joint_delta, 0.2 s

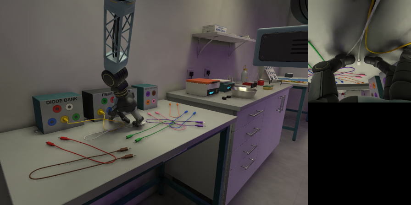R joints -46 73 -36 96 25 26 4, 717 101 7, 10 -42 -90, 99 8 7, 22, tips 0 -24 157, 30 122 159, 0 22 160, -30 125 157. Torso joints 710. Camera 68 702 330, 62 -74 -24, -76 -65 2

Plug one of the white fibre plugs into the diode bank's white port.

R500501500500500500501501t500499501i500504496m500500500r500500500
